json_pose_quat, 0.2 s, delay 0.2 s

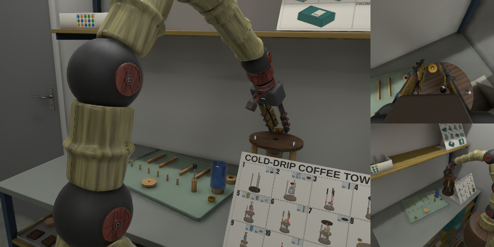R 642 -368 1116, 46 -37 -81, -63 -78 0, 39. Base. Camera -361 -225 1397, 94 17 -28, 19 -98 2
{"arm": {"position": [0.642, -0.368, 1.116], "rotation": [0.103, 0.896, -0.319, 0.292], "gripper": 0.039}, "base": [0.000, 0.000, 0.000]}

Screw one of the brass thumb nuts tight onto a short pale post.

{"arm": {"position": [0.643, -0.370, 1.117], "rotation": [0.047, 0.939, -0.150, 0.307]}}
